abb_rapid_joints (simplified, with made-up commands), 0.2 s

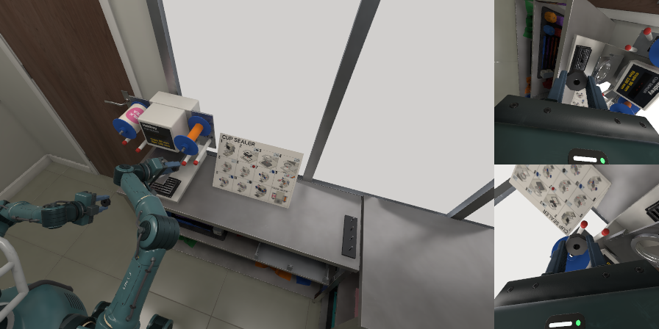R joints 124 15 -122 83 -113 78 -146, 644 -151 306, 73 -43 -53, -20 60 -77, 34. L joints 78 31 -65 127 46 -105 -13, 467 83 226, 70 -5 -71, 71 -2 71, 34. Torso joints 340. Base. Camera 88 -557 1077, 63 12 -76, 22 -98 3
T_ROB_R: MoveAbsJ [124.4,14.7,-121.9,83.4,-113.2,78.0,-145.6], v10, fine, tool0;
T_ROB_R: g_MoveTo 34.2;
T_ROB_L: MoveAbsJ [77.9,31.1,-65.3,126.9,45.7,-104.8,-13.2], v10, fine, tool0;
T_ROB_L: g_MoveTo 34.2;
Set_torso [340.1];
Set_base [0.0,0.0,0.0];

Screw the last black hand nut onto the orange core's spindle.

T_ROB_R: g_MoveTo 0.0;
T_ROB_L: g_MoveTo 0.5;
Set_base [0.1,-0.2,0.0];
